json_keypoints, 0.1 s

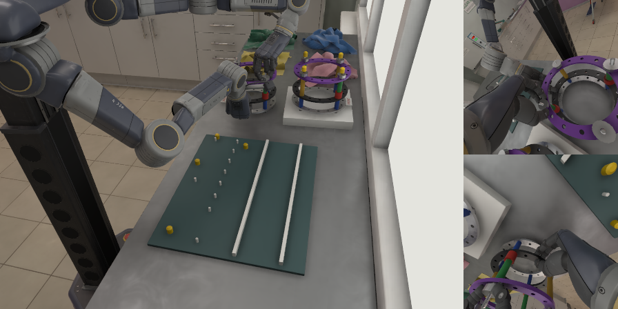R 496 211 52, 12 94 -31, -4 -31 -95, 0, tips 14 39 123, 23 54 125, 6 53 126, -10 43 56, -22 42 51. L 555 235 137, 0 0 -100, 75 66 0, 19, tips 15 -29 124, 24 -63 125, 6 -62 125, -10 -42 59, -21 -41 53. Base. Camera 548 -823 641, -9 78 -62, 100 8 -4
{"right": {"points": [481.4, 97.8, 89.1, 495.9, 214.1, 61.7, 495.2, 208.0, 42.6], "thumb": [14.4, 39.2, 123.4], "index": [23.0, 53.5, 125.2], "middle": [6.0, 52.5, 125.7], "ring": [-10.0, 43.5, 55.6], "little": [-22.0, 41.7, 50.6]}, "left": {"points": [554.4, 235.0, 256.6, 569.2, 247.6, 136.6, 539.9, 221.7, 136.7], "thumb": [15.1, -28.6, 124.2], "index": [23.7, -63.3, 125.2], "middle": [5.6, -62.2, 125.3], "ring": [-10.2, -42.2, 58.6], "little": [-21.4, -41.3, 53.1]}, "base": [0.0, 0.0, 0.000]}

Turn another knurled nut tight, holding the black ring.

{"right": {"points": [481.3, 97.7, 89.7, 495.6, 214.0, 61.9, 494.8, 207.9, 42.9], "thumb": [15.7, 64.2, 112.2], "index": [21.9, 44.6, 122.0], "middle": [4.0, 28.1, 107.3], "ring": [-10.3, 42.9, 55.8], "little": [-21.7, 41.6, 50.5]}, "left": {"points": [554.4, 235.2, 257.1, 563.7, 243.5, 137.1, 545.3, 227.1, 137.1], "thumb": [14.0, -31.7, 124.1], "index": [23.7, -61.3, 125.2], "middle": [5.7, -60.5, 124.7], "ring": [-10.6, -41.5, 58.7], "little": [-21.5, -41.0, 53.7]}}
